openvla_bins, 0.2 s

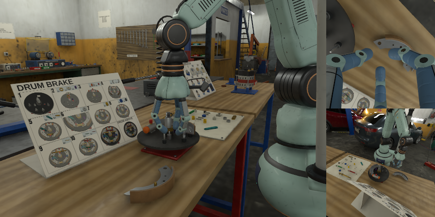R 28 55 651, 2 97 26, -38 25 -89, 30, tips 0 -23 147, 20 12 146, -20 11 146. Base. Camera 355, -1 -97 -25

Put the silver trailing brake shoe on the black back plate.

124 136 109 127 63 112 54 128 128 128 128 128 128 128 128 128 128 128 128
